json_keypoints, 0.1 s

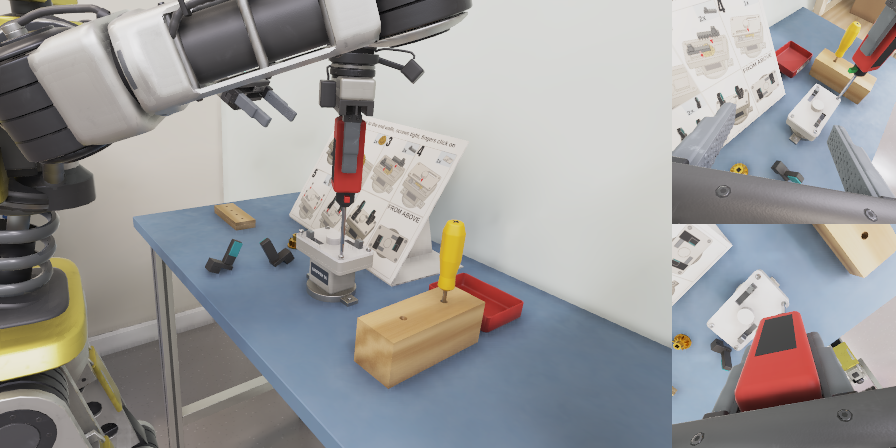R 412 -103 1104, 0 0 -100, -40 -92 0, 42. L 412 154 1132, 49 -69 -53, -82 -57 -1, 84. Base. Camera 46 -682 1256, 49 80 -35, 86 -50 6
{"right": {"points": [412.4, -103.6, 1224.1, 424.7, -74.9, 1104.2, 400.0, -131.5, 1104.0]}, "left": {"points": [353.2, 236.9, 1196.0, 369.3, 124.0, 1132.1, 454.3, 183.5, 1132.7]}, "base": [0.0, 0.0, 0.000]}

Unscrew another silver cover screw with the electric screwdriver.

{"right": {"points": [412.2, -103.7, 1218.1, 422.5, -79.6, 1098.2, 402.0, -126.8, 1098.0]}, "left": {"points": [354.3, 237.0, 1195.6, 370.3, 124.0, 1131.8, 455.4, 183.5, 1132.2]}}
